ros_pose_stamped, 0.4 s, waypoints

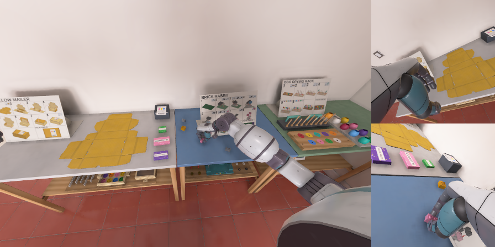R 664 -318 28, 0 0 -100, 88 48 0, 0, tips 21 43 152, 24 73 154, 9 54 89. L 589 478 393, 1 0 -100, -100 0 -1, 36, tips 21 -30 154, 30 -86 154, 5 -87 154. Base. Camera 169 -27 711, 69 -23 -69, -32 -95 0
right_pose: {position: {x: 0.6638, y: -0.3182, z: 0.0285}, orientation: {x: -0.510, y: -0.860, z: 0.000, w: 0.000}}
right_gripper: {position: 0.0000}
right_thumb: {thumb_x: 0.0209, thumb_y: 0.0434, thumb_z: 0.1522}
right_index: {index_x: 0.0240, index_y: 0.0733, index_z: 0.1541}
right_middle: {middle_x: 0.0085, middle_y: 0.0538, middle_z: 0.0890}
left_pose: {position: {x: 0.5893, y: 0.4779, z: 0.3933}, orientation: {x: -0.708, y: 0.706, z: -0.004, w: 0.002}}
left_gripper: {position: 0.0357}
left_thumb: {thumb_x: 0.0207, thumb_y: -0.0302, thumb_z: 0.1536}
left_index: {index_x: 0.0299, index_y: -0.0860, index_z: 0.1543}
left_middle: {middle_x: 0.0054, middle_y: -0.0866, middle_z: 0.1542}
base: {forward: 0.0000, left: 0.0000, turn_left: 0.000}

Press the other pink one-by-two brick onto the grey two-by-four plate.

right_pose: {position: {x: 0.6585, y: -0.3317, z: 0.0889}, orientation: {x: -0.533, y: -0.846, z: 0.000, w: 0.000}}
right_thumb: {thumb_x: 0.0239, thumb_y: 0.0613, thumb_z: 0.1463}
right_index: {index_x: 0.0270, index_y: 0.0555, index_z: 0.1482}
right_middle: {middle_x: 0.0085, middle_y: 0.0541, middle_z: 0.0837}
left_pose: {position: {x: 0.5889, y: 0.4779, z: 0.3938}, orientation: {x: -0.708, y: 0.706, z: -0.004, w: 0.002}}
left_thumb: {thumb_x: 0.0208, thumb_y: -0.0302, thumb_z: 0.1537}
left_index: {index_x: 0.0299, index_y: -0.0868, index_z: 0.1543}
